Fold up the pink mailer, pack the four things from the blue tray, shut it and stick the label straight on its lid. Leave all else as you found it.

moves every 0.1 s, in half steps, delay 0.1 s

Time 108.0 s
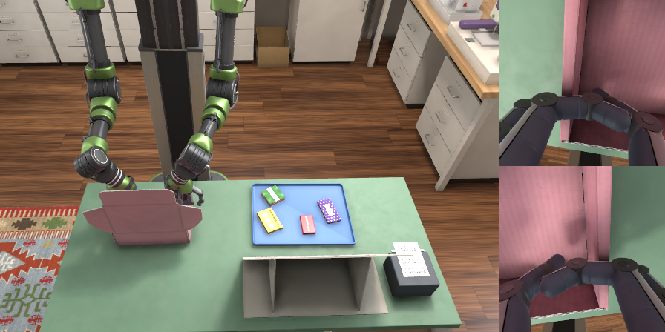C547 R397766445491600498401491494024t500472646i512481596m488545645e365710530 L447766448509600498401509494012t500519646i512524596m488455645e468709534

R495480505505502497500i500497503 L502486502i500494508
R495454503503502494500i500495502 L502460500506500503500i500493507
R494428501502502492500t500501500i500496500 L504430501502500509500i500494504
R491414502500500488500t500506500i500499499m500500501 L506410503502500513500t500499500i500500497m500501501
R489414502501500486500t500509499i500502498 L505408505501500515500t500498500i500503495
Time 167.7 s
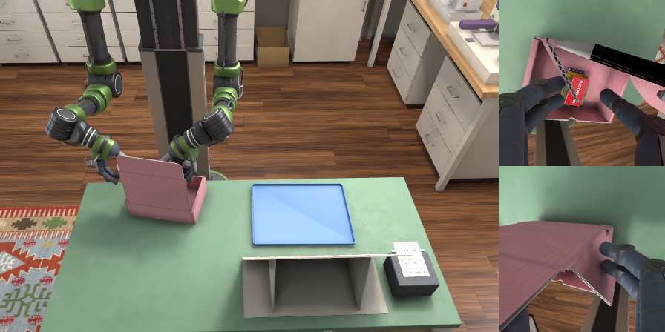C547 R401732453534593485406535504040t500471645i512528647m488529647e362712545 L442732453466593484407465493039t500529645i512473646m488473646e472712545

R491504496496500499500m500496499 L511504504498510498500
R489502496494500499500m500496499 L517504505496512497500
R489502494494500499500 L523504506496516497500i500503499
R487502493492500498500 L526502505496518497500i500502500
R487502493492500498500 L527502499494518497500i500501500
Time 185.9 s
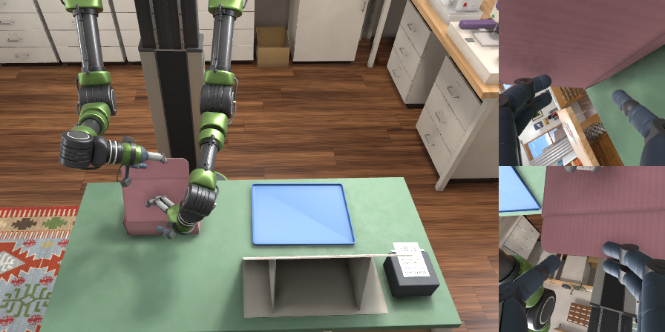C547 R430705443532578554405528516048t500467646i512532647m488532646e372695497 L429747425425549545523583449069t500544645i512457647m488457647e466688493

R498550563496502499500 L499502506
R497552567494502499500 L498504510498502500500
R495556566 L497506514
R497562567496500499500m500502501 L495512515
R497568569494500501500 L493518515
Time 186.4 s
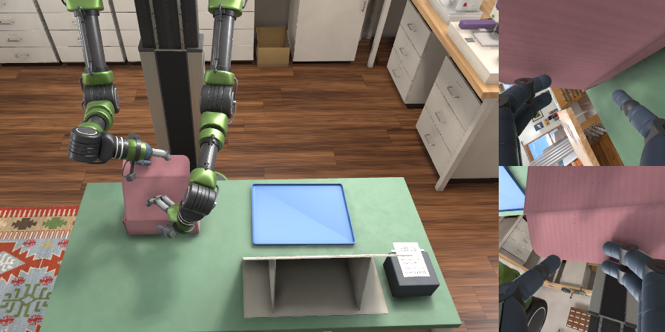C547 R430713454533580551406529516047t500467646i512531647m488529645e370702509 L429748426426549545522582448069t500544645i512457647m488457647e466689494

R496566564492500500500m500503501 L491520515
R493548546 L491516513
R494526523
hold
Ri500501500m500499500
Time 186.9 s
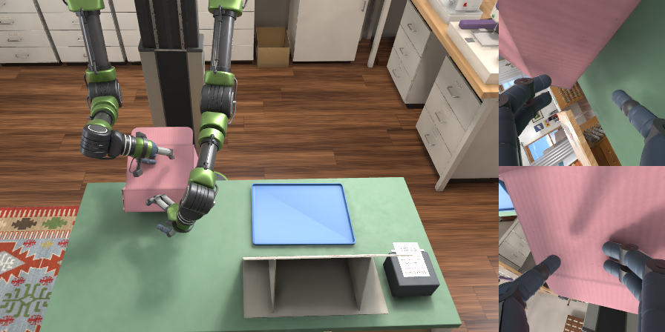C547 R430724466533582548405529515048t500467646i512531647m488533647e368708523 L428751429426549546522582448069t500544645i512457647m488457647e466691497

hold
hold
hold
Ri500502501 L500502500
L500502500
Ri500503501
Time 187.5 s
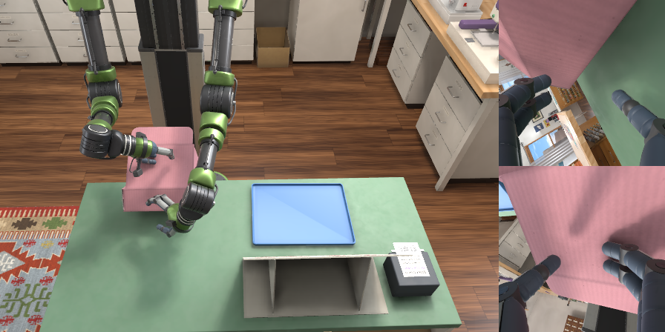C547 R430724466533582548405529515048t500467646i512531646m488532647e368708523 L428751429426549546522582448069t500544645i512457647m488457647e466691497

hold
R496504501
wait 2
R496494491502500498500 L500494490
R497484483i500504501 L504486480
R497476475504500499500i500503500 L505480473
R497474473i500500499 L505484473
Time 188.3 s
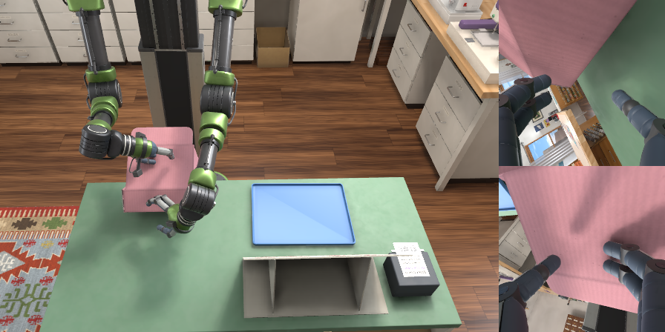C547 R430723465533581548406529515049t500467646i512533647m488532647e368707522 L429750427426549545522582448069t500544645i512457647m488457647e466690495

R495472471 L502488480
R495472471502500500500i500498500
R496472469504500501500
R496474469
R496476469504500499500m500501500
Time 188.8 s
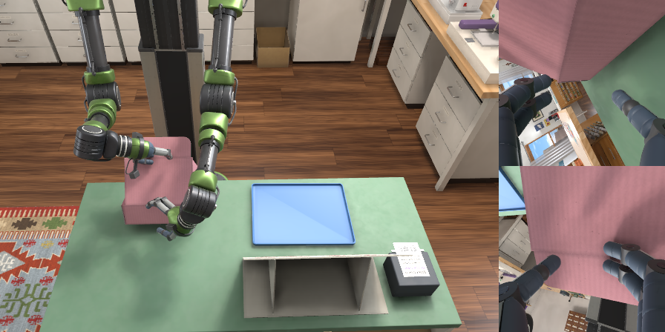C547 R430717458533580550406529516049t500467646i512532647m488532647e370704514 L430747423426549546522582448069t500544645i512457647m488457647e466686491

R497478471
R497480473
R497480473502500500500
R495484475
R496486477504500501500
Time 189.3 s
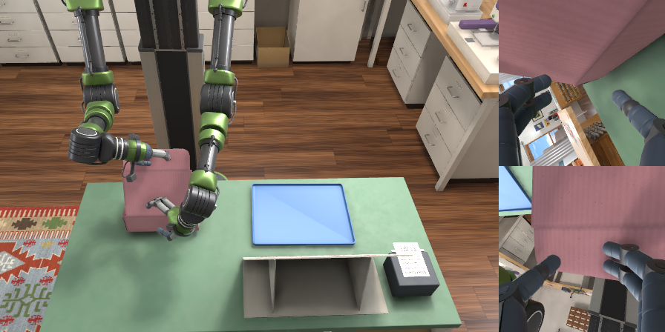C547 R431711452533579552406529516048t500467646i512532647m488532647e371701507 L430747423426549546522582448069t500544645i512457647m488457647e466686491

R496488479
R496488479
R496488477502500500500
R497486475
R496490481
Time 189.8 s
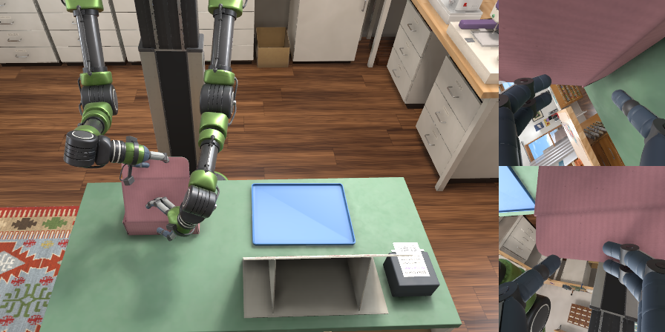C547 R431708447533578553405528517049t500467646i512532647m488532647e371697501 L430747423426549546522582448069t500544645i512457647m488457647e466686491

hold
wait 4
R498502502
hold
hold
R453494503494500501500t500505500i500495500m500495500 L543494500t500491500i500508500m500508500
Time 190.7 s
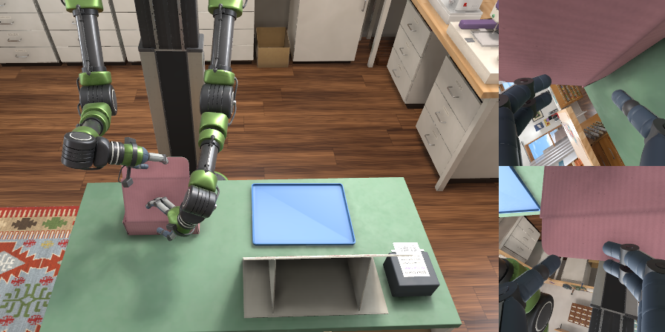C547 R431707445532578553405528517049t500467646i512532647m488532647e372696499 L430747423426549546522582448069t500544645i512457647m488457647e466686491

R409486505488502500500 L586488496502498500500t500488500i500512500m500512500
R372480508480506498500t500505500i500495500m500495500 L607482494506488501500t500488500i500512500m500512500
R364482510476512495500t500504499 L589482491511474504500t500496500i500503500m500503500
R365494515471516494500t500509498i500494499m500494499 L549484487523450506500t500492499i500506499m500507499
R368510519467518494500t500501500i500499500m500499500 L518486483533428510500t500497500i500504500m500504500
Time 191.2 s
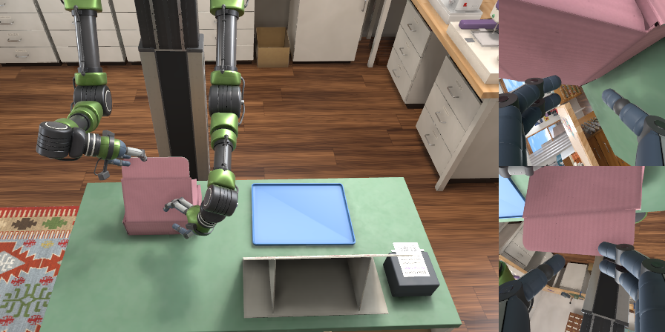C547 R414704445535583544406531517038t500472646i512527647m488527647e364699503 L445745422422547542525584452046t500532646i512469647m488468647e474688492

R381536526458514498500i500501500 L498488481540414514500t500492499i500507499m500507499
R390560534452510505500 L496488479544408517500t500483495i500514497m500514497
R401580538449504513500 L502490478548406517500t500497500i500502500m500503500
R411590540450496519500t500499500 L512492478549406520500t500505502i500497501m500497501
R436600539451486521500 L522494482553408520500
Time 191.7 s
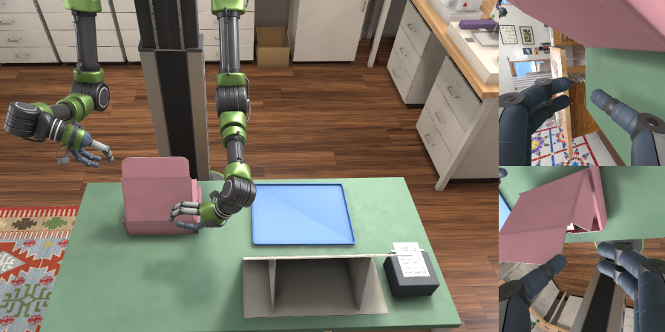C547 R389711450539591512408537515035t500474645i512526646m488526647e356707522 L447741416405532499532595495021t500518643i512479645m488480645e477696503

R467610536451478523500 L529496485553410522500t500505501
R499620536445482520500 L536500493555412523500i500499500
R522622535440488515500 L545504500556412525500
R541610532447496510500 L549508511560414526500
R556594525460498507500 L551510522562416528500
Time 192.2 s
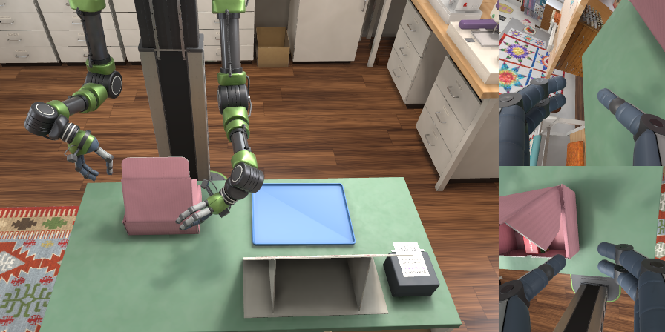C547 R383735457527594478404527493036t500473645i512526646m488526647e362712549 L454740412418528449502589546035t500527646i512474646m488474647e478704518

R566580515477500504500 L553514533564418529500
R568572505489500502500 L553518543564418529500
R553570498 L550520556566420529500
R533572496 L546520570567422531500
R515572495 L539518583569426534500
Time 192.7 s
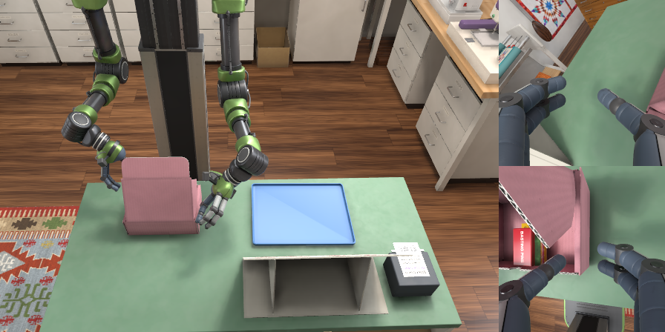C547 R397752460524589461403522488036t500473645i512526646m488526647e363711565 L467743419452544424449556565036t500527646i512474646m488474647e477710534

R503568494 L533514594571428534500
R497548495 L525510605573430534500
L515506613573432534500
L502506618572436536500
L490506618569440534500
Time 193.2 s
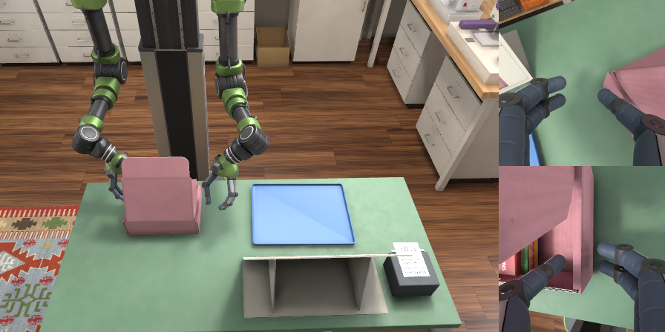C547 R399763459525589461403522488036t500473645i512526646m488526647e362711564 L475746440476573436410507543036t500527646i512474646m488474647e474712551

L465510599556454527500
L441516574539468520500
L420526546522484510500
L414536524
L429550509
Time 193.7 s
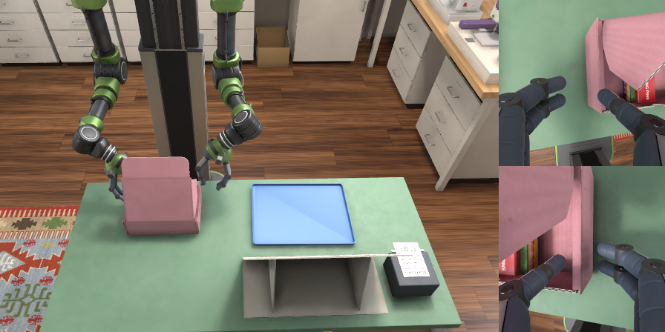C547 R399763459525589461403522488036t500473645i512526646m488526647e362711564 L469748459477588458403479510036t500527646i512474646m488474647e470712565

L451562499
L473570495
L487568493
L494548497
hold
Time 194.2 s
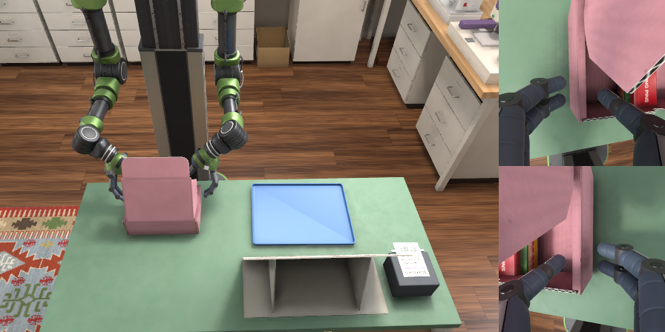C547 R399763459525589461403522488036t500473645i512526646m488526647e362711564 L458760460477589460403478508036t500527646i512474646m488474647e471712567

L496508499
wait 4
R494506499
L494504499
hold
hold
